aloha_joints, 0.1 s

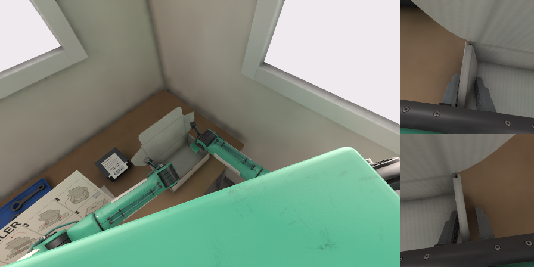R joints 10 15 -31 84 10 -55 2, 584 -152 825, 49 13 -86, 44 -89 11, 28. L joints 23 18 -73 90 -4 -84 97, 475 66 833, 47 22 -86, 43 -90 1, 26. Torso joints 876. Base. Camera 119 -24 1655, 52 -18 -84, -32 -95 0
[0.405, 0.307, -1.274, 1.576, -0.067, -1.469, 1.697, 0.23, 0.171, 0.263, -0.537, 1.464, 0.175, -0.964, 0.042, 0.26, 0.876, 0.000, 0.000, 0.000]

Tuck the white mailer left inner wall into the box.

[0.406, 0.316, -1.269, 1.587, -0.056, -1.476, 1.687, 0.15, 0.163, 0.261, -0.535, 1.445, 0.165, -0.928, 0.045, 0.26, 0.876, 0.000, 0.000, 0.000]
